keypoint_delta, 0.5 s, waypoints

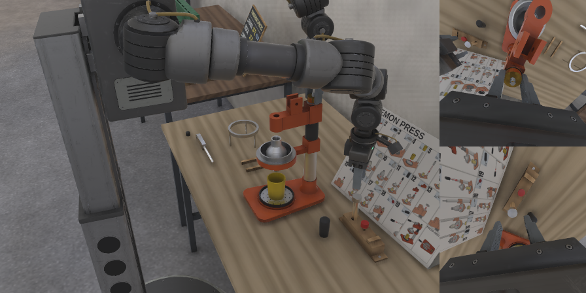R 332 792 1018, 0 100 0, -45 0 -89, 45. L 228 620 1189, 0 100 0, -47 0 88, 31. Base. Camera 973, -4 54 84, 100 6 0

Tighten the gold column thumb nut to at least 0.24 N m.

R500500500 L500500500499500510502500490 B500500500
